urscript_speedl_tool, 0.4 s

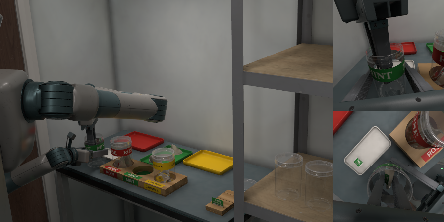R -362 797 1904, 1 100 -1, -6 0 -100, 23. L -348 800 1913, 44 27 85, 89 0 -46, 79. Base. Camera 871, -2 32 95, 100 6 0

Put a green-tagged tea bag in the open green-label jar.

speedl(in_tool([0.009, 0.002, 0.038, 0.00, 0.00, 0.00]), a=5) # right
rq_move(212) # right
speedl(in_tool([0.000, 0.000, 0.000, 0.00, 0.00, 0.00]), a=5) # left
rq_move(126) # left
set_base([0.000, 0.000, 0.000])
